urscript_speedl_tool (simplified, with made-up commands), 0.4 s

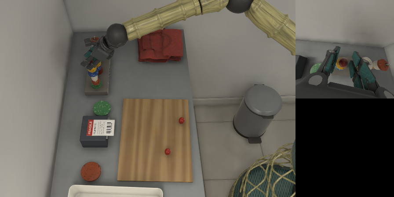R -264 1019 861, -61 78 12, 20 0 98, 38. Base. Camera 1234, -1 84 55, 100 1 0

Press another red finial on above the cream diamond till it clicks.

speedl(in_tool([-0.101, -0.014, -0.134, 0.00, 0.00, 0.00]), a=5)
rq_move(169)
set_base([0.000, 0.000, 0.000])
